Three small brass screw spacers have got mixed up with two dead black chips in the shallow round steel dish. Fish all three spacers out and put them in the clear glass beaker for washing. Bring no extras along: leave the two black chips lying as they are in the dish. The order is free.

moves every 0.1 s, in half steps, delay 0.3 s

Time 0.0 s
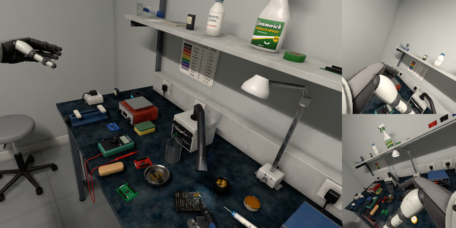C530 R505572288443544569578502563081t513490603i518589604m503590605r489590602l476588586e517614191 L429543384587538530529510405081t513510603i518411604m503411605r489410602l476412586e327563357

hold
Lm500501500
Li498500500m500516499r500509501l500502501
Li496500500m500537488r500536496l502520506
Li496500500m501547468r502554473l505545497
Li497500500m502536463r502545457l506552473
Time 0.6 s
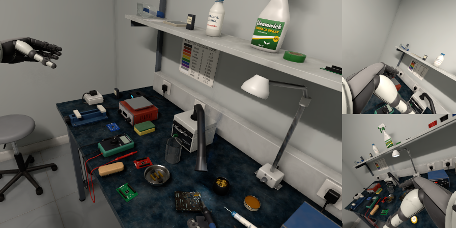C530 R505572288443544569578502563081t513490603i518589604m503590605r489590602l476588586e517614191 L429543384587538530529510405081t513510603i517411604m503414605r489412602l476413586e327563357

Lm502517472r502522461l504534460
hold
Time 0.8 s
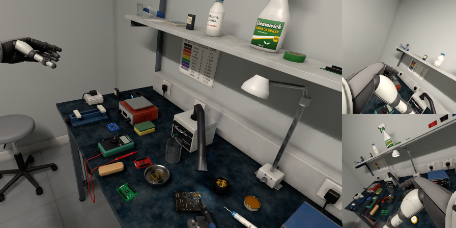C530 R505572288443544569578502563081t513490603i518589604m503590605r489590602l476588586e517614191 L429543384587538530529510405069t513510603i514411604m504447593r489445597l478433591e327563357

Lm500502494l500500487
Lm500500496r500500498l500499496
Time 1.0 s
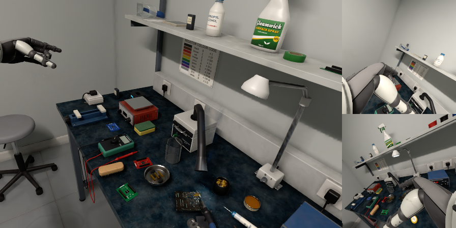C530 R505572288443544569578502563081t513490603i518589604m503590605r489590602l476588586e517614191 L429543384587538530529510405061t513510603i513411604m505462569r491467564l482468565e327563357

Lr500500498l500500498
L497504505498500498500
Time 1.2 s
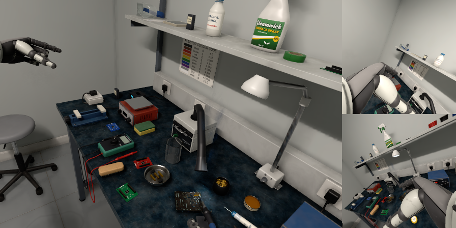C530 R505572288443544569578502563081t513490603i518589604m503590605r489590602l476588586e517614191 L429543384587538530529510405061t513511603i513411604m505464565r491467559l482467552e327563357

L492508512495498497500
L490514520491496498500r500499499
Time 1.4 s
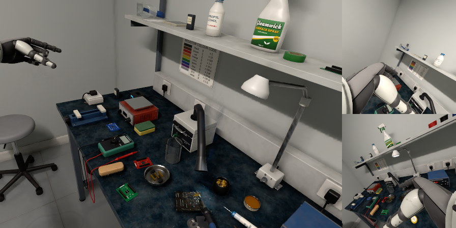C530 R505572288443544569578502563081t513490603i518589604m503590605r489590602l476588586e517614191 L429543384587538530529510405061t513511603i513411604m505464563r491467558l482467551e327563357

L487520527487494496500e496522511
L484526534485494495500e497532515
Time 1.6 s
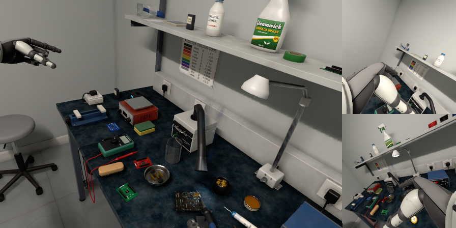C530 R505572288443544569578502563081t513490603i518589604m503590605r489590602l476588586e517614191 L428544385588538530529508405061t513511603i513411604m505463562r491467557l482467550e327565358

L485534538482494493500e498540521
L488542541480494494500e503544526
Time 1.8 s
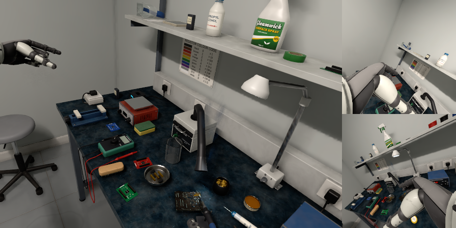C530 R505572288443544569578502563081t513490603i518589604m503590605r489590602l476588586e517614191 L427546388588538530531503405061t513511603i513411604m505463562r491467556l482467550e326567359

L493548540478494494500e508548529
L499554537475496495500e514550532
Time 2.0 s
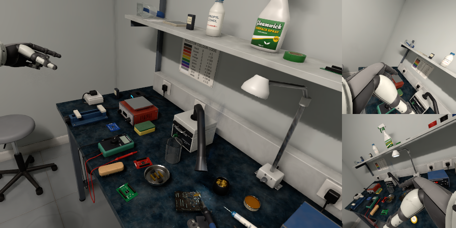C530 R505572288443544569578502563081t513490603i518589604m503590605r489590602l476588586e517614191 L425549392588538529533496406061t513511603i513411604m505463562r491466556l482467550e326572361

L511560535473498497500e522552539
L520564531476500501500e533550543
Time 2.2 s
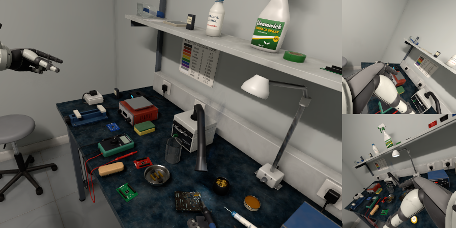C530 R505572288443544569578502563081t513490603i518589604m503590605r489590602l476588586e517614191 L424554396588538528535488407061t513511603i513411604m505463562r491466556l482467550e327577364

L531566523476502503500e539550545
L543566514476504505500e548542546
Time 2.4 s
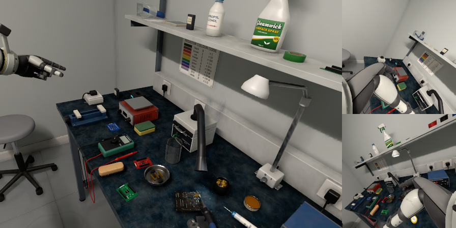C530 R506572288443544569578502563081t513490603i518589604m503590605r489590602l476588586e517614191 L425561400589539525535478409061t513511603i513411604m505463562r491466556l482467550e329583368

L554564506477506508500e554532547
L560560496480506512500e564528547
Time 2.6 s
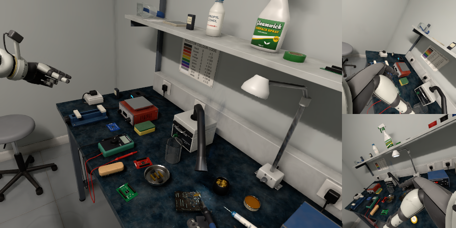C530 R505572288443544569578502563081t513490603i518589604m503590605r489590602l476588586e517614191 L428568403589542520534470411061t513511603i513411604m505463562r491466556l482467550e333588373

L565554487485508515500e570518546
L568548481489510516500e571506539
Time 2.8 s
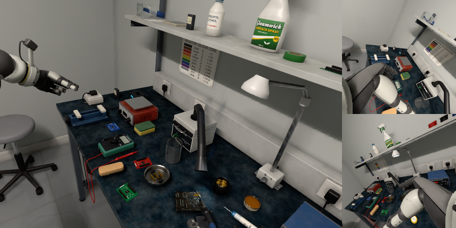C530 R505572288443544569578502563081t513490603i518589604m503590605r489590602l476588586e517614191 L434575403588546514533463413061t513511603i513411604m505463562r491466556l482467550e339592378

L568540475494510520500e572496535
L566536473498508523500e573486531
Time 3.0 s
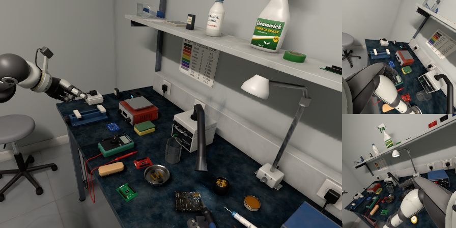C530 R505572288443544569578502563081t513490603i518589604m503590605r489590602l476588586e516614191 L439580402586550510533460415061t513511603i513411604m505463562r491466556l482467550e342593381

L559528470502508522500e572476523
L551522468507506523500e562466516
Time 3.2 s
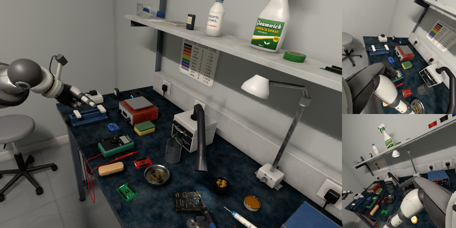C530 R506572288443544569578502563081t513490603i518589604m503590605r489590602l476588586e517614191 L448586399582557504532460414061t513511603i513411604m505463562r491466556l482467550e354594387

L547520470508504523500e563464512
L540514476510502522500e556462507
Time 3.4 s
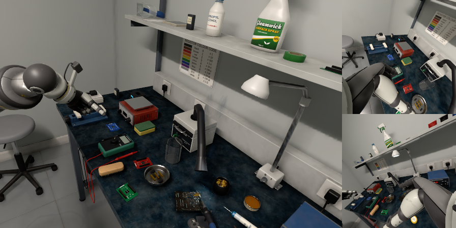C530 R505572288443544569578502563081t513490603i518589604m503590605r489590602l476588586e517614192 L455589396577564502533463413061t513511603i513411604m505463562r491466556l482467550e362591390

L531512480512502522500e551460502
L523504483514500520500e542456498
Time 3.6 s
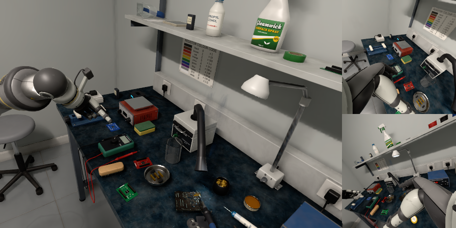C530 R505572288443544569578502563081t513490603i518589604m503590605r489590602l476588586e517614191 L460592393571570503535469412061t513511603i513411604m505463562r491466556l482467550e368587391

L518502486514498518500e538462497
L515500491513498516500e533464494
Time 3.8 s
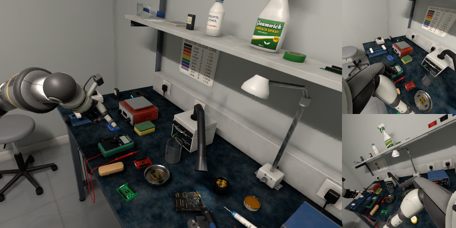C530 R505572288443544569578502563081t513490603i518589604m503590605r489590602l476588586e517614191 L463593391565576506537476410061t513511603i513411604m505463562r491466556l482467550e374583391

L511500492512498512500e525468493
L507498495510498508500e517476495
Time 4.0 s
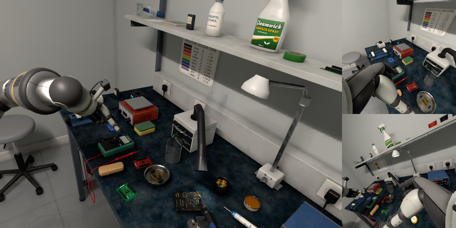C530 R505572288443544569578502563081t513490603i518589604m503590605r489590602l476588586e517614191 L465593389560579511539483409061t513511603i513411604m505463562r491466556l482467550e378579391

L504500497507498507500e513484495
L502500500503500506500
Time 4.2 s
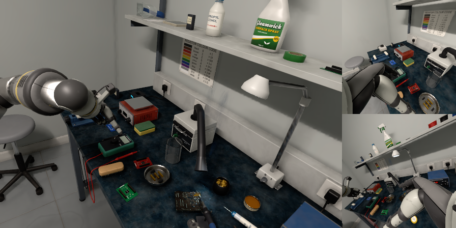C530 R505572288443544569578502563081t513490603i518589604m503590605r489590602l476588586e517614191 L466593389556582515540489409061t513511603i513411604m505463562r491466556l482467550e381575390

L500498500502500502500
L500500500
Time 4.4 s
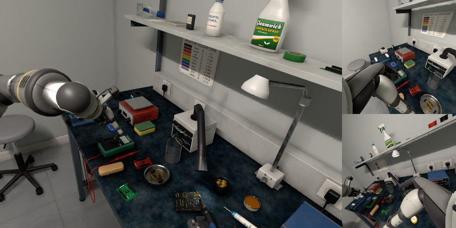C530 R506572288443544569578502563081t513490603i518589604m503590605r489590602l476588586e517614191 L467594388553583518541493409061t513511603i513411604m505463562r491466556l482467550e383573390

L500502500500500500500
L500500500
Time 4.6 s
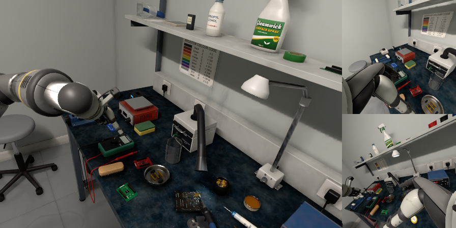C530 R505572288443544569578502563081t513490603i518589604m503590605r489590602l476588586e516614191 L466593388553583518541494409061t513511603i513411604m505463562r491466556l482467550e383573390

Lt500499500
L506506501498500502500t500496501i500503501
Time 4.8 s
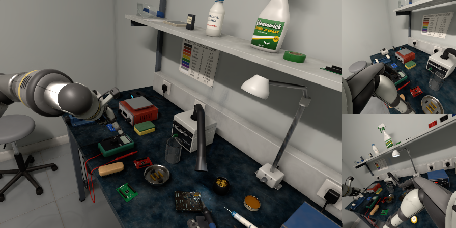C530 R506572288443544569578502563081t513490603i518589604m503590605r489590602l476588586e516614191 L467593388552583518541494409061t513511603i513411604m505463562r491466556l482467550e383573390

L515516501497498505500t500493501i500507501
L527536503494496511500t500491501i500510501
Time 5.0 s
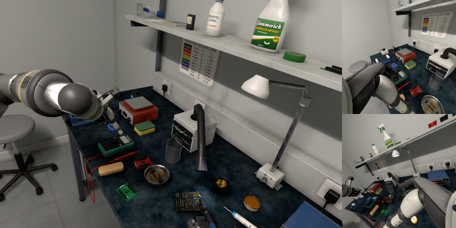C530 R505572288443544569578502563081t513490603i518589604m503590605r489590602l476588586e516614191 L466593388553583518541494409061t513510603i513411604m505463562r491466556l482467550e383573390

L542554504491494516500t500489500i500511500
L554570506490492520500t500489500i500510500e568490493
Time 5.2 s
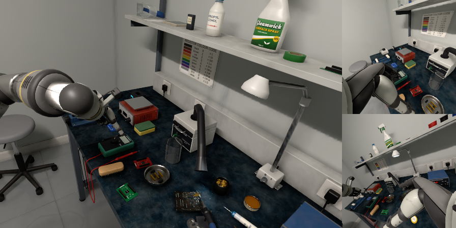C530 R505572288443544569578502563081t513490603i518589604m503590605r489590602l476588586e516614191 L468595388551584518541494409056t513507604i513414605m505463562r491466556l482467550e385573390

L558578507488492525500t500489500i500510500e577486487
L560580507487490527500t500489500i500511500e584488482
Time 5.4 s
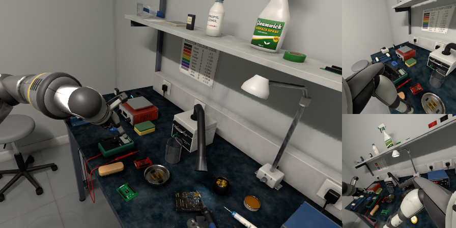C530 R505572288443544569578502563081t513490603i518589604m503590605r489590602l476588586e516614191 L472601389546588516544493410046t513501605i513422605m505463562r491466556l482467550e390574390

L558584507487490527500t500494500i500506500e590500479
L556584505488490525500t500497500i500505500e592500472
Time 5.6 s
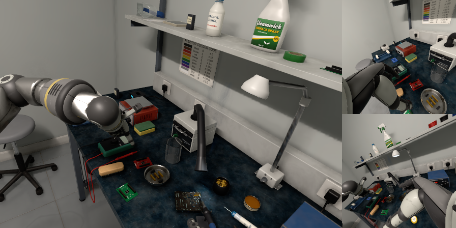C530 R505572288443544569578502563081t513490603i518589604m503590605r489590602l476588586e517614191 L478609390537592513547494412036t513494604i513428605m505463562r491466556l482467550e399572389

L552586506489490527500t500498500e590512470
L548576505490490524500t500497500e584526472
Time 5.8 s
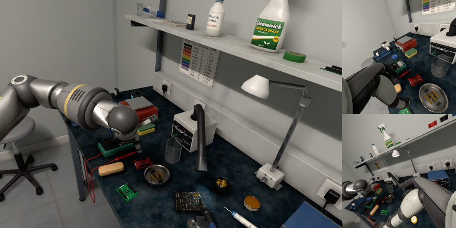C530 R505572288443544569578502563081t513490603i518589604m503590605r489590602l476588586e516614191 L484618390527596510551494414027t513488604i513434605m505463562r491466556l482467550e409571386

L540568505492492520500t500496500i500505500r500500499
L529554505493494518500t500501500i499500500
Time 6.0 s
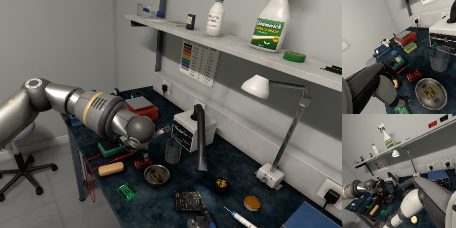C530 R505572288443544569578502563081t513490603i518589604m503590605r489590602l476588586e517614191 L490628391517598506555496417026t513487604i513435605m505463562r491466556l482467550e419572383

L521544504495496515500t499500500
L515530501498496509500i500498500
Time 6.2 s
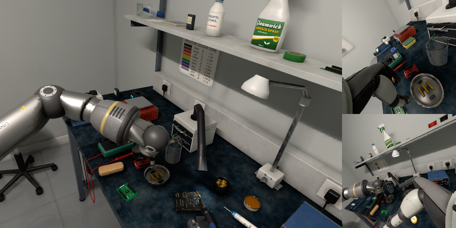C530 R506572288443544569578502563081t513490603i518589604m503590605r489590602l476588586e517614191 L494635391509600503558498419023t513485604i513437605m505463562r491466556l482467550e427576380

L508520500499498504500t500499500
L504510501498498502500
